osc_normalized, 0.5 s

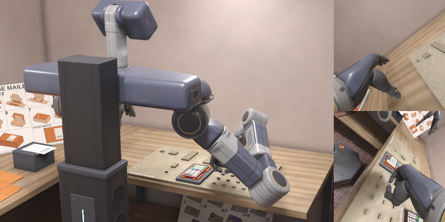R 384 -201 47, 4 -4 -100, 6 100 -4, 2, tips 17 34 106, 18 58 108, 7 44 70, -10 41 62, -21 40 56. L 467 250 161, 26 0 -97, -97 0 -26, 96, tips 15 12 123, 21 -106 124, 4 -106 125, -13 -107 122, -28 -104 102. Base. Camera -1191 -782 760, 86 44 -28, 45 -89 -2

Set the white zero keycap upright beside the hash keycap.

[-0.128, 0.639, -0.011, -0.116, -0.067, -0.011, 1.00, 0.000, 0.000, 0.000, 0.000, 0.000, 0.000, 0.000, 0.000, 0.000, 0.000, 0.000, 0.000, 0.000, 0.000, 0.000, 0.001, 0.003, -0.001, 0.000, 0.000, 0.000, -1.00, 0.000, 0.000, 0.000, 0.000, 0.000, 0.000, 0.000, 0.000, 0.000, 0.000, 0.000, 0.000, 0.000, 0.000, 0.000, 0.000, 0.000, 0.000]
